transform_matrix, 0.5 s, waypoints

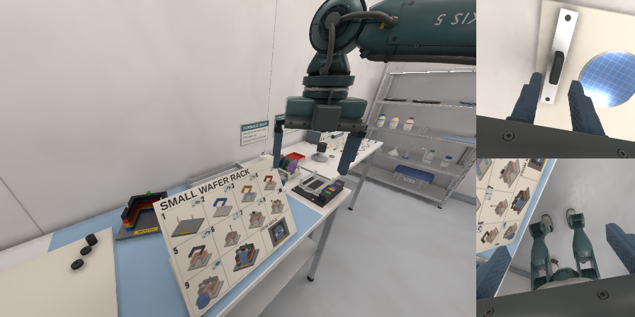R 413 -56 376, 0 0 -100, 0 -100 0, 110. L 83 803 68, 0 0 -100, 71 -70 0, 32. Base. Camera 119 20 520, 88 19 -44, 21 -98 0
right matrix: 1.000 0.000 0.000 0.413 0.000 -1.000 0.001 -0.056 0.000 -0.001 -1.000 0.376; gripper: 0.110
left matrix: 0.701 0.714 0.002 0.083 0.714 -0.701 -0.001 0.803 0.001 0.002 -1.000 0.068; gripper: 0.032
base: 0.000 0.000 0.000

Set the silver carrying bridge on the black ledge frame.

right matrix: 1.000 0.000 0.001 0.413 0.000 -1.000 0.000 -0.056 0.001 0.000 -1.000 0.376
left matrix: 0.701 0.713 0.001 0.083 0.713 -0.701 0.004 0.803 0.003 -0.002 -1.000 0.047
